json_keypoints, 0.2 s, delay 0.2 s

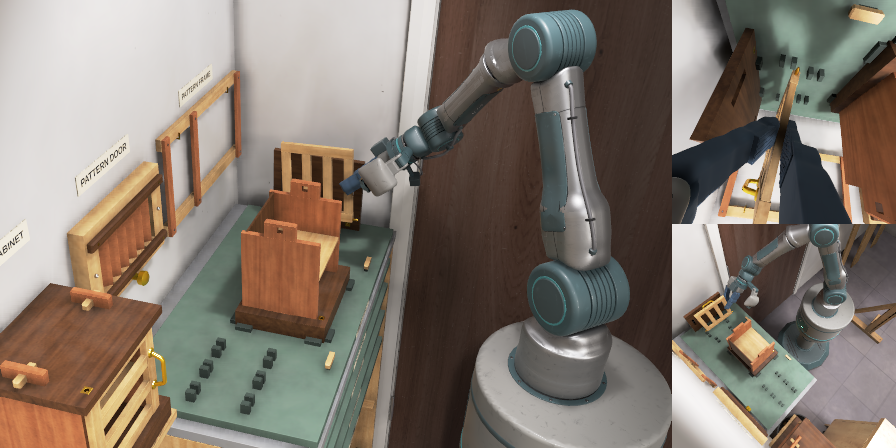R 606 -120 175, 68 31 -67, -35 93 8, 8. Base. Camera -259 1067 967, 51 -68 -52, -78 -62 5
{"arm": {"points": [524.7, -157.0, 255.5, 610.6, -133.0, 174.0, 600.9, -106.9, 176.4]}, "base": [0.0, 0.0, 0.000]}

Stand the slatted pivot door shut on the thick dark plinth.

{"arm": {"points": [508.4, -153.1, 297.4, 576.0, -128.3, 200.9, 573.0, -109.1, 205.8]}, "base": [0.0, 0.1, 0.000]}
